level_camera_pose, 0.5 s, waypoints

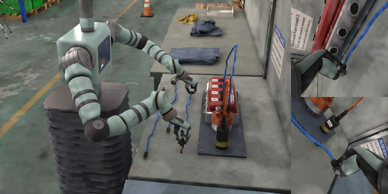R 123 816 1208, -3 98 -20, 98 0 -18, 5, tips 13 26 104, 13 50 105, 6 38 53. L 237 889 1825, 6 96 29, -98 1 18, 4, tips 13 -27 104, 14 -49 105, 6 -38 53. Base. Camera 1729, -2 45 89, 100 4 0
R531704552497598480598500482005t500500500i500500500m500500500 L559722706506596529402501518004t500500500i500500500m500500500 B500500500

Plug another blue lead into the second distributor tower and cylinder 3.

R527685553503599516598500481000t502513496i502487495 L554700706498600492402500518000t501486496i502515494
